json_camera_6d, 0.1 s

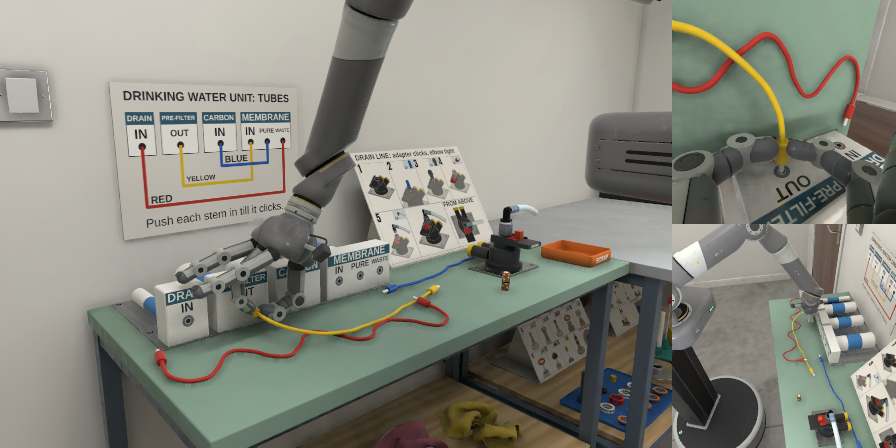R -137 148 849, -43 90 -10, -68 -39 -62, 6, tips 0 -17 157, 30 123 159, 0 12 159, -30 126 155. Camera 356, -1 -98 -21
{"arm": {"position": [-0.137, 0.148, 0.849], "rotation": [0.593, 0.198, -0.781, -0.683, -0.389, -0.618], "gripper": 0.006, "thumb": [0.000, -0.017, 0.157], "index": [0.030, 0.123, 0.159], "middle": [0.000, 0.012, 0.159], "ring": [-0.030, 0.126, 0.155]}}

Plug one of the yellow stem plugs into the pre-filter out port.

{"arm": {"position": [-0.140, 0.147, 0.854], "rotation": [0.592, 0.199, -0.781, -0.684, -0.389, -0.617], "gripper": 0.000, "thumb": [0.000, -0.001, 0.147], "index": [0.030, 0.126, 0.155], "middle": [0.000, -0.014, 0.140], "ring": [-0.030, 0.126, 0.155]}}
